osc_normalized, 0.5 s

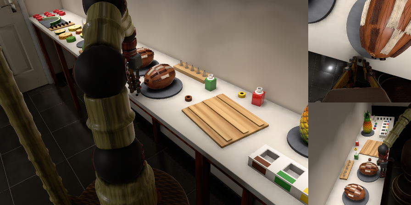R 606 212 889, 1 0 -100, -29 -96 0, 19. Base. Camera -354 -273 1510, 77 32 -55, 32 -94 -11

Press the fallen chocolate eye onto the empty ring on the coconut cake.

[-0.013, -0.005, -0.017, 0.000, 0.000, 0.000, 0.71, 0.000, 0.000, 0.000]
